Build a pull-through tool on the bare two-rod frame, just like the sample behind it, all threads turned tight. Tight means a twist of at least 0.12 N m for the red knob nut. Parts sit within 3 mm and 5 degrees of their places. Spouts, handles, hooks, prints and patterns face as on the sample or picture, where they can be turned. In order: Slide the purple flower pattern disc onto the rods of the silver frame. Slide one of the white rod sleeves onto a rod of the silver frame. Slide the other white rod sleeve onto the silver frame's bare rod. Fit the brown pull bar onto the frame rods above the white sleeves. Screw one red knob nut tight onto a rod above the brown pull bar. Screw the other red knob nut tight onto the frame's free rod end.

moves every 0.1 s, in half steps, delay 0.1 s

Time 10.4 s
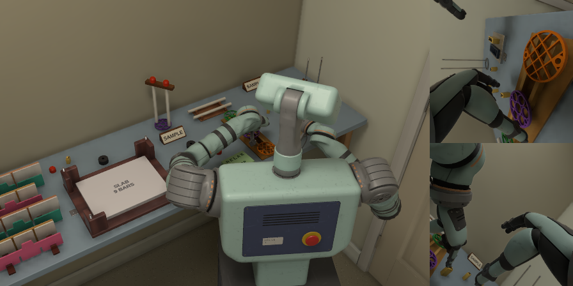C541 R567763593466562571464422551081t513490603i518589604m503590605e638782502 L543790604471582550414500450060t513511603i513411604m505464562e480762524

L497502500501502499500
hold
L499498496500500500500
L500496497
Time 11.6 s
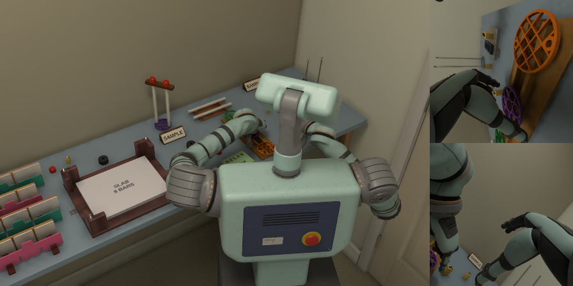C541 R567763593466562571464422551081t513490603i518589604m503590605e638782502 L541796608472582550413500451060t513511603i513411604m505464562e481762524

L496506504
L499500499
hold
hold
L500496497
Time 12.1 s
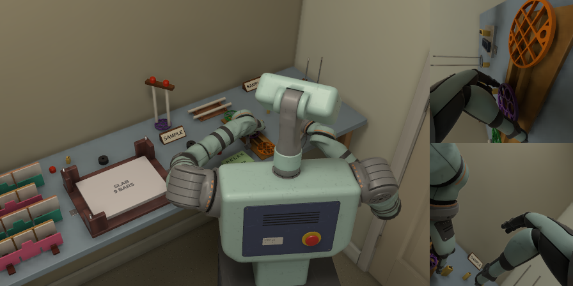C541 R567763593466562571464422551081t513490603i518589604m503590605e638782502 L541797609472582550413500451060t513511603i513411604m505464562e481762524

L500494497
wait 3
Lt500495501i500504501
hold
Lt500495501i500505501
Lt500494500i500507500
Lt500494500
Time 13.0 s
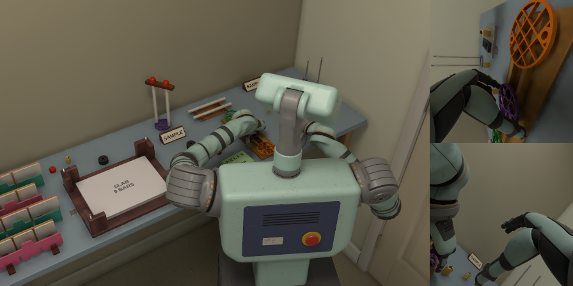C541 R567763593466562571464422551081t513490603i518589604m503590605e638782502 L541797609472582550413500451053t513506604i513416605m505464562e481762524

Lt500495500i500505500
Lt500495500i500506500
Lt500498500i500503500
Lt500494501i500507501
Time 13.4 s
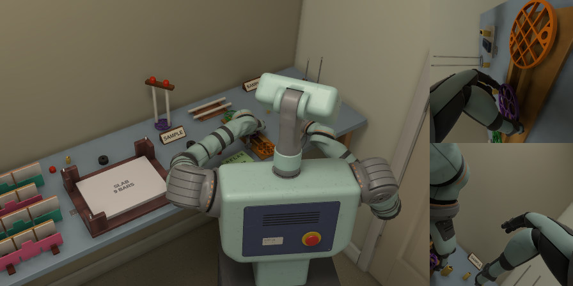C541 R567763593466562571464422551081t513490603i518589604m503590605e638782502 L541797609472582550413500451045t513500604i513422605m505464562e481762524

Lt500489501i500510501m501500498
Lt500487501i500512501m501500497
hold
Lm500500497
Lm500500497
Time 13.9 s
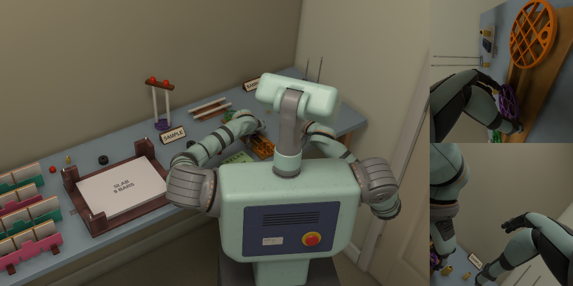C541 R567763593466562571464422551081t513490603i518589604m503590605e638782502 L541797609472582550413500451043t513499605i513423605m506464559e481762524

hold
Lm500500497
hold
L500486497
L500466497m500499498
L499448499
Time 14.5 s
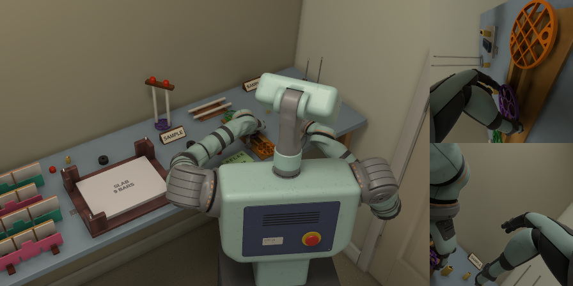C541 R567763593466562571464422551081t513490603i518589604m503590605e638782502 L541796609472582550413500451043t512499605i513424606m506464555e481762525

L497438497
L497434494501502499500
L499434490500504497500
L499434479500508497500
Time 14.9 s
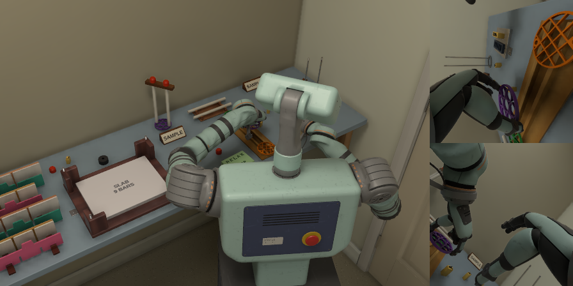C541 R567763593466562571464422551081t513490603i518589604m503590605e638782502 L541784608473582551412501452043t512499605i513424606m506463553e479758527

L499430467502514493500
L499438467500514492500
L499452476500510494500
L499468487501506496500
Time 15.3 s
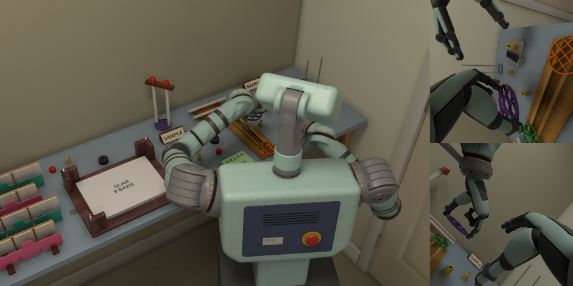C541 R567763593465562571464422551081t513490603i518589604m503590605e638782502 L541770603481583553409505459043t512499605i513424606m506463553e474755527

L499486493
hold
hold
hold
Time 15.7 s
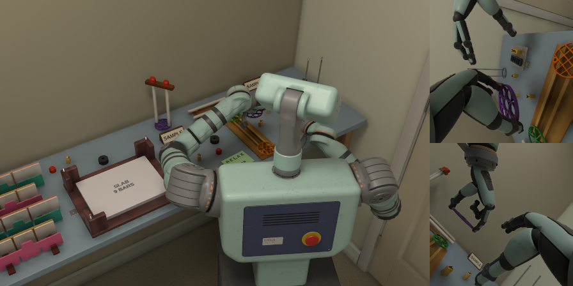C541 R567763593466562571464422551081t513490603i518589604m503590605e638782502 L541767602484583554408507462043t512499605i513424606m506463553e472755528

B503499497
L500496497 B512495490
B524489479
B536484469
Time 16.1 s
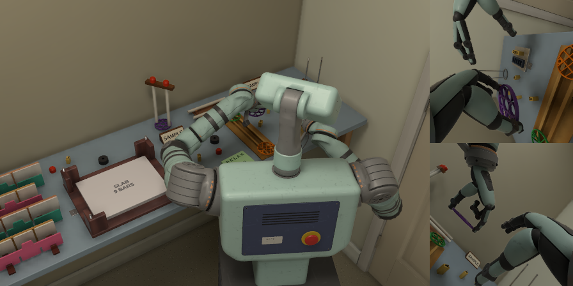C541 R571762595467561572465421551081t513490603i518589604m503590605e640782503 L545766604485582555407507464043t512499605i513424606m506463553e474755531

B545480461
B552477455
B555475452
B554475453
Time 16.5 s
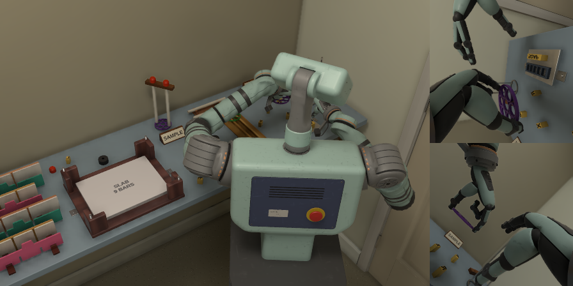C541 R597763614476562575472422556081t513490603i518589604m503590605e652782512 L572767626492583556403507475043t512499605i513424606m506463553e491755558

B550476456
B544479462
B535484470
B524490479
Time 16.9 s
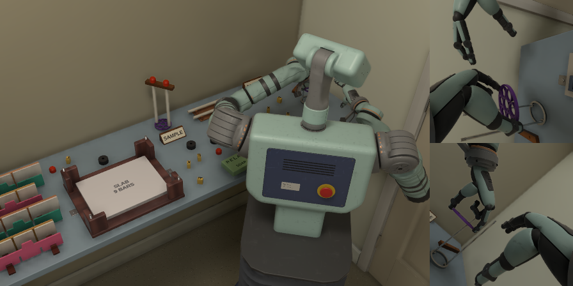C541 R626764628486562577480422559081t513490603i518589604m503590605e669782519 L604767643498583556401506488043t512499605i513424606m506463553e515755587

B511496490
hold
hold
hold
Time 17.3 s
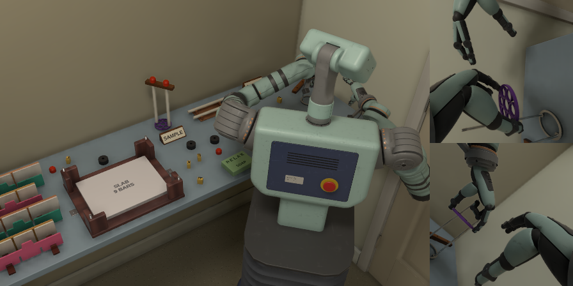C541 R632763629488561578481421559081t513490603i518589604m503590605e673782521 L609766645500583556401507490043t512499605i513424606m506463553e522755595

hold
hold
hold
hold
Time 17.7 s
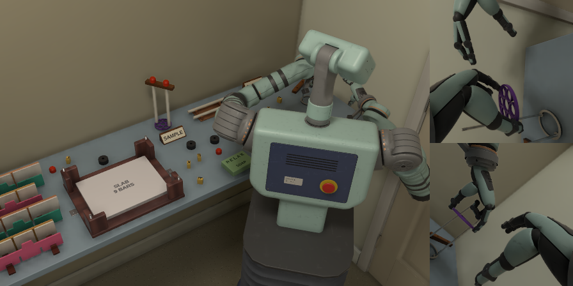C541 R632763630488562578481422559081t513490603i518589604m503590605e673782521 L610767645500583556401507490043t512499605i513424606m506463553e522755595

hold
hold
L499478499500502500500
L497460503500504497500
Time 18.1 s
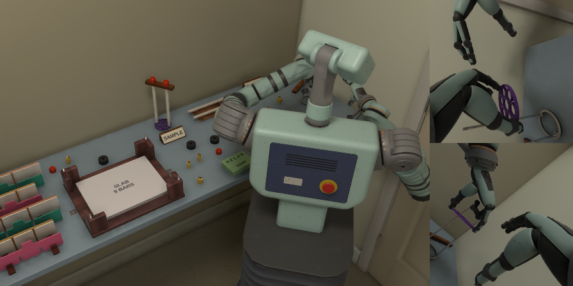C541 R632763629488562578481422559081t513490603i518589604m503590605e673782521 L609766645500583556401507491043t512499605i513424606m506463553e522755595

L496440510
L494426520
L491422537501498501500
L488426551503496506500
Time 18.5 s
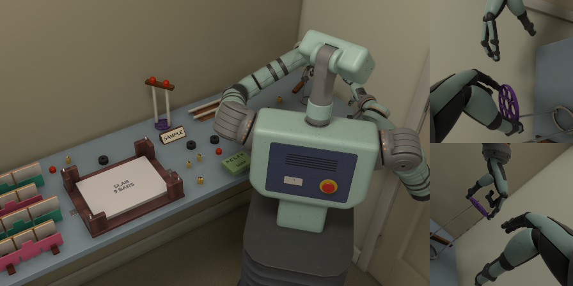C541 R632763630488562578481422559081t513490603i518589604m503590605e673782521 L609753649502583556401508492043t512499605i513424606m506463553e523748598

L488434562501494510500
L486444566501492510500
L488472551501492507500
L491504531
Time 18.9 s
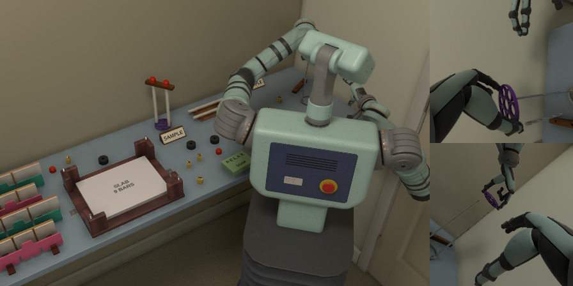C541 R632763630488562578481422559081t513490603i518589604m503590605e673782521 L606741663494582557401501487043t512499605i513424606m506463553e528734602

L494520514501498501500
L494524503
L497514497
hold
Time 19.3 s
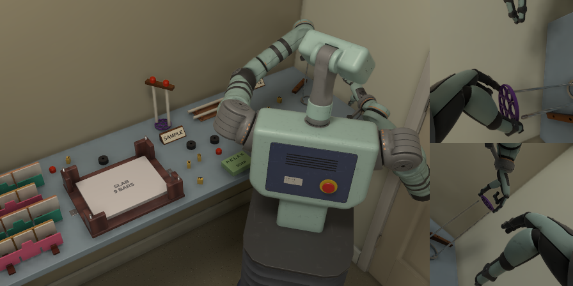C541 R632763629488562578481422559081t513490603i518589604m503590605e673782521 L605745666492582557401500486043t512499605i513424606m506463553e529734601

L499498499
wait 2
L499498501
L500498506501502499500
L500498503
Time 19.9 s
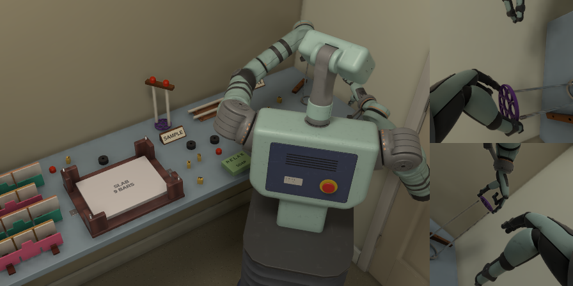C541 R632763629488562578481422559081t513490603i518589604m503590605e673782521 L605746666492582557401500486043t512499605i513424606m506463553e529734601

hold
hold
hold
L497504497
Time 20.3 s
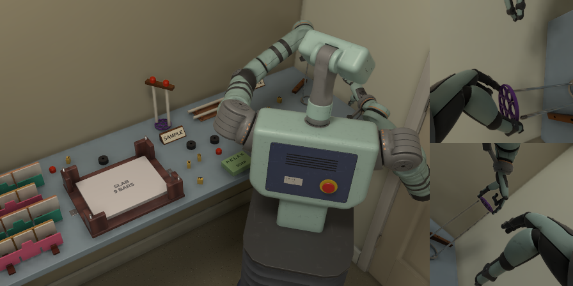C541 R632763629488562578481422559081t513490603i518589604m503590605e673782521 L606746667493582557401501487043t512499605i513424606m506463553e530734601

L497510497
L497514497
L500514497
L500514497
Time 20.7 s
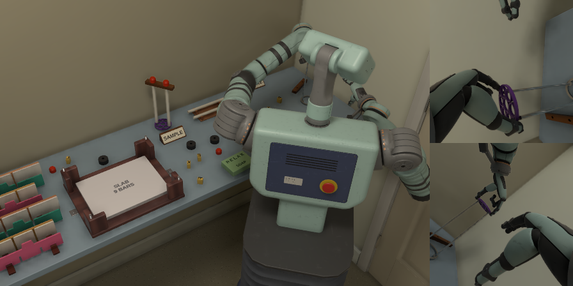C541 R632763629488562578481422559081t513490603i518589604m503590605e673782521 L606749667493582557401501487043t512499605i513424606m506463553e529736601

L497512497
L497506497
hold
hold
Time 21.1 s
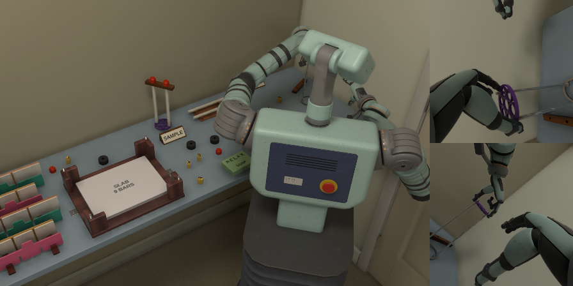C541 R632763629488562578481422559081t513490603i518589604m503590605e673782521 L606751667493582557401501487043t512499605i513424606m506463553e529737601

hold
L499514499
L499534499t501488500m500499499
L497546497
L497552497500498500500
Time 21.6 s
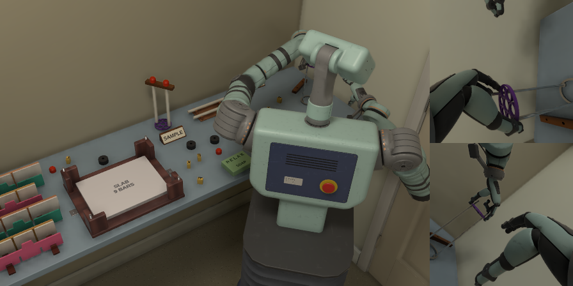C541 R632763629488562578481422559081t513490603i518589604m503590605e673782521 L606757667493582557401501487043t513499605i513423606m506462553e529739600

L497566497
L497578497
L497584497
L499586499
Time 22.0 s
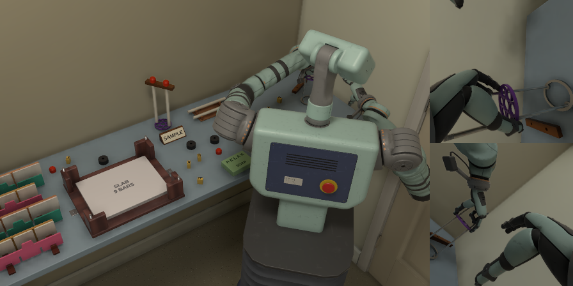C541 R632763629488562578481422559081t513490603i518589604m503590605e673782521 L606773667492582557401501486043t513499604i513423606m506462553e528747598

L499584499
L497578497
L497560497
L497542497
